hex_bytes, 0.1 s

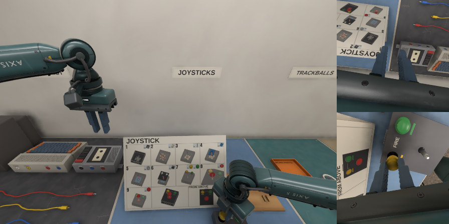R 196 538 219, -1 100 -1, 50 -1 -87, 20. L -203 249 322, -1 100 0, -100 -1 9, 21. Base. Camera 628, 0 51 86, 100 0 0

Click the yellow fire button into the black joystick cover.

8027FD80B800800800DB1800800800800800800D01800800800
